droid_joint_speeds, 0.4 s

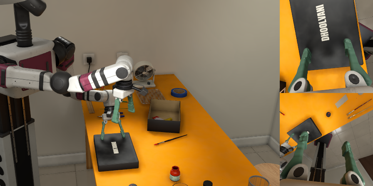R joints 87 -4 32 -164 112 -152, 534 48 1103, 0 0 -100, 0 -100 0, 100. L joints -19 21 123 38 -79 -37, 312 281 810, 35 -33 -88, -68 -73 0, 96. Torso joints 810. Camera 1253 -1008 1761, -48 78 -40, 84 53 3

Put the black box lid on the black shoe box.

[-0.02, 0.00, 0.04, 0.00, 0.02, 0.00, 0.00, -0.14, 0.33, 0.08, 0.19, -0.15, -0.21, 0.04, 0.000]
